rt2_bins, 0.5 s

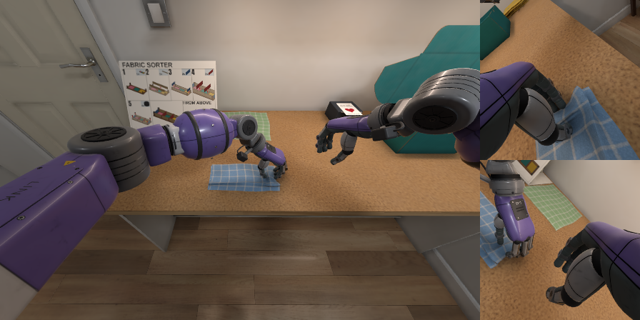R 500 -240 162, 1 1 -100, 94 34 1, 32, tips 15 23 124, 21 71 125, 4 70 125, -13 71 122. L 545 -108 14, 1 0 -100, 1 100 0, 26, tips 16 -28 123, 20 -68 125, 4 -70 125, -12 -69 122. Base. Head 0 46. Camera 186 0 464, 70 0 -72, 0 -100 0

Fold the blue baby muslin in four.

0 128 128 128 128 128 128 171 128 128 128 128 128 128 128 128 128 128 128 128 128 131 128 128 128 128 216 128 129 129 128 129 128 128 130 128 128 132 128 128 128 128 128 128
